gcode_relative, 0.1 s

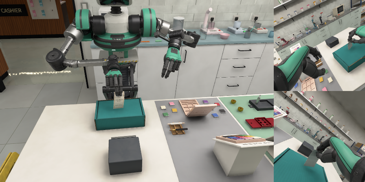R 546 -7 1014, 68 2 -73, 73 1 68, 0, tips 15 45 123, 24 54 125, 6 58 124, -10 43 56, -22 42 51. L 480 220 1071, 21 -30 -93, -96 12 -26, 41, tips 15 -19 124, 23 -75 125, 6 -75 125, -10 -41 66, -21 -39 59. Base. Camera 1266 3 1485, -84 9 -54, 10 99 0

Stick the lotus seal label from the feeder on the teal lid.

T2 G91 G1 X0.0 Y0.0 Z0.0 A0.0 B0.0 C0.0 S41.0
